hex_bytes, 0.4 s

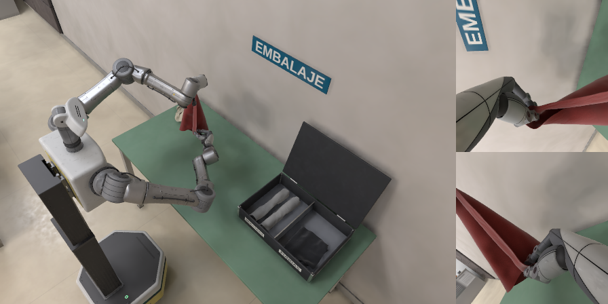R -152 1401 1407, -76 20 61, 63 0 78, 0, tips 17 40 135, 24 54 136, 7 55 136, -11 52 131. L -159 1111 1478, -48 58 66, -81 0 -59, 0, tips 18 -47 135, 26 -57 137, 6 -53 135, -11 -52 132. Base. Camera 1603, 2 75 67, 100 -2 0

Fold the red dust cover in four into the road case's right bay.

800800800800800800FFF81085E7BA7EF7C17E68017DF7F6800800800800800800800800800FFF800800800800800800800800800800800800800800800
